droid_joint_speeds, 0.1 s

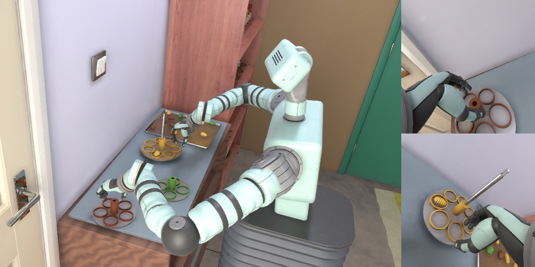R joints 52 63 -53 127 70 -110 125, 471 -226 75, 0 1 -100, 94 -34 0, 36, tips 12 15 105, 17 63 106, 3 64 106. L joints 54 67 -53 111 62 -66 102, 551 208 86, 7 -36 -93, -98 -21 0, 45, tips 13 -10 104, 18 -68 106, 4 -68 105. Torso joints 223. Base. Camera 94 1142 948, 18 -85 -50, -95 -27 12

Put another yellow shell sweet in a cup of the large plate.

[-0.19, 0.39, 0.19, -0.30, 0.01, 0.30, -0.08, 0.55, 0.000, 0.000, 0.000, 0.000, 0.000, 0.000, 0.000, 0.000, 0.000, 0.00, 0.00, 0.00, 0.00, 0.00, 0.00, 0.00, 0.44, 0.000, 0.000, 0.000, 0.000, 0.000, 0.000, 0.000, 0.000, 0.000, 0.000, 0.000, 0.000, 0.00]
